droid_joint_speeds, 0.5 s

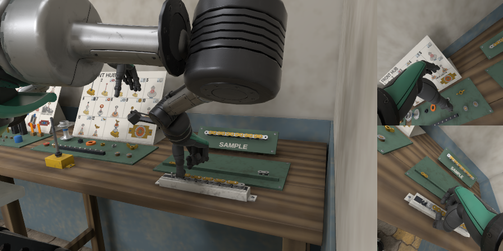R joints 69 85 -93 131 33 -50 68, 404 -279 41, -1 0 -100, 100 1 -1, 14, tips 17 27 106, 17 67 108, 6 44 74, -10 41 66, -21 39 60. L joints 58 3 -34 88 12 -100 34, 589 24 223, 0 0 -100, -100 0 0, 96, tips 15 12 123, 21 -106 124, 4 -106 125, -13 -107 122, -28 -104 102. Torso joints 284. Base. Camera -210 -598 370, 86 43 -28, 43 -90 -6

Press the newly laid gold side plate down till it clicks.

[-0.01, -0.02, 0.00, -0.01, -0.02, -0.01, 0.02, 0.95, 0.000, 0.008, 0.001, 0.002, -0.017, 0.000, 0.000, 0.000, 0.000, 0.000, 0.000, 0.000, 0.000, 0.000, 0.000, 0.00, 0.00, 0.00, 0.00, 0.00, 0.00, 0.00, 0.00, 0.000, 0.000, 0.000, 0.000, 0.000, 0.000, 0.000, 0.000, 0.000, 0.000, 0.000, 0.000, 0.000, 0.000, 0.000, 0.000, 0.000, 0.000, 0.000]
